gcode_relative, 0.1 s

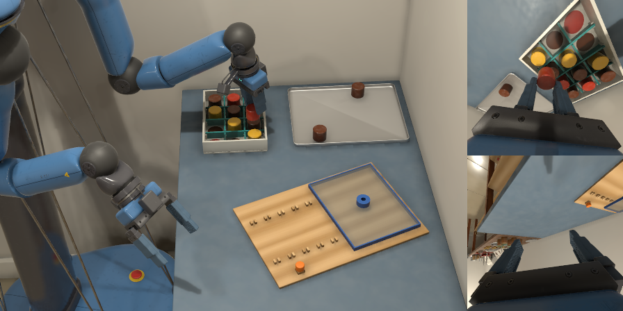R 405 -289 187, 72 -27 -64, 35 94 0, 94. L 446 267 106, 12 14 -98, -78 62 -1, 34. Base. Camera 798 -1248 1358, -20 71 -68, 97 23 -4

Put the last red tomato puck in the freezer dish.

T2 G91 G1 X-22.0 Y-12.8 Z-1.8 A-0.2 B-0.5 C1.9 S32.9
